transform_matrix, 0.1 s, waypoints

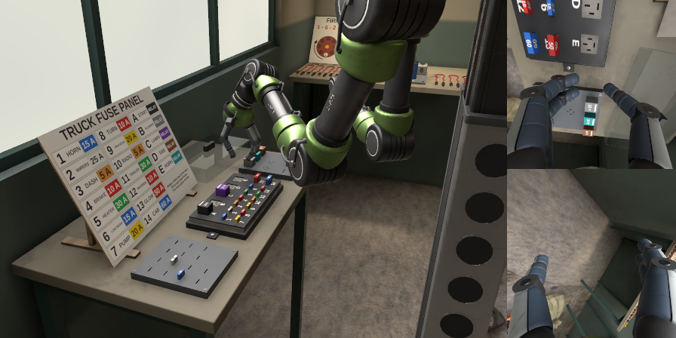R 299 -581 2, 34 -52 -78, 55 -57 61, 126, tips 0 -75 146, 12 74 147, -12 74 147. L 478 -162 85, -6 1 -100, 100 0 -6, 35, tips 0 27 146, 12 -26 146, -12 -25 146. Base. Camera 12 938 572, 33 -85 -41, -93 -36 0
right matrix: 0.764 0.551 0.335 0.299 0.638 -0.566 -0.522 -0.581 -0.098 0.613 -0.784 0.002; gripper: 0.126; thumb: 0.000 -0.075 0.146; index: 0.012 0.074 0.147; middle: -0.012 0.074 0.147
left matrix: 0.003 0.998 -0.056 0.478 1.000 -0.002 0.007 -0.162 0.007 -0.056 -0.998 0.085; gripper: 0.035; thumb: 0.000 0.027 0.146; index: 0.012 -0.026 0.146; middle: -0.012 -0.025 0.146
base: 0.000 0.000 0.000

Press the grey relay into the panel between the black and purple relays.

right matrix: 0.758 0.560 0.334 0.299 0.645 -0.566 -0.514 -0.581 -0.099 0.605 -0.790 0.002
left matrix: 0.004 0.997 -0.078 0.482 1.000 -0.004 0.001 -0.232 0.001 -0.078 -0.997 0.076; gripper: 0.034
